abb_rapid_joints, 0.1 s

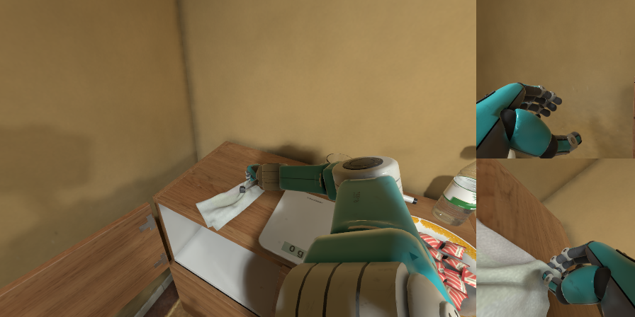R joints -36 79 16 77 20 -22 80, 299 -519 821, 24 -22 -95, 70 -63 33, 0, tips 11 31 79, 14 40 82, 3 41 82, -8 38 81, -19 40 72. L joints -19 19 4 105 65 3 5, 338 209 792, 76 -44 -47, -64 -63 -44, 35, tips 10 -9 82, 14 -53 83, 2 -54 83, -8 -54 80, -18 -55 72. Torso joints 313. Head -60 33. Camera 89 -79 1224, 42 -73 -55, -87 -50 0
T_ROB_R: MoveAbsJ [-36.0,79.0,15.7,77.2,19.8,-21.6,80.3], vmax, fine, tool0;
T_ROB_R: g_MoveTo 0.0;
T_ROB_R: Set_thumb [11.4,30.5,78.8];
T_ROB_R: Set_index [14.1,39.7,81.7];
T_ROB_R: Set_middle [2.7,41.2,82.0];
T_ROB_R: Set_ring [-8.0,38.1,80.6];
T_ROB_R: Set_little [-18.6,39.7,72.3];
T_ROB_L: MoveAbsJ [-18.6,19.2,4.5,105.4,65.4,3.3,4.9], vmax, fine, tool0;
T_ROB_L: g_MoveTo 34.7;
T_ROB_L: Set_thumb [9.6,-8.9,81.9];
T_ROB_L: Set_index [14.0,-53.3,82.6];
T_ROB_L: Set_middle [2.4,-53.7,82.8];
T_ROB_L: Set_ring [-8.3,-53.7,80.3];
T_ROB_L: Set_little [-18.3,-54.9,72.3];
Set_torso [313.4];
Set_head [-60.0,33.0];

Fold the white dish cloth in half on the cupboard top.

T_ROB_R: Set_thumb [11.8,38.0,75.8];
T_ROB_R: Set_index [13.9,32.7,79.7];
T_ROB_R: Set_middle [2.7,38.2,81.0];
T_ROB_R: Set_ring [-8.0,36.8,80.6];
T_ROB_R: Set_little [-18.6,38.3,72.3];
T_ROB_L: g_MoveTo 34.6;
T_ROB_L: Set_thumb [9.7,-8.8,81.9];
T_ROB_L: Set_index [13.9,-52.9,82.6];
T_ROB_L: Set_middle [2.4,-53.1,82.8];
T_ROB_L: Set_ring [-8.2,-53.3,80.3];
T_ROB_L: Set_little [-18.3,-54.8,72.3];
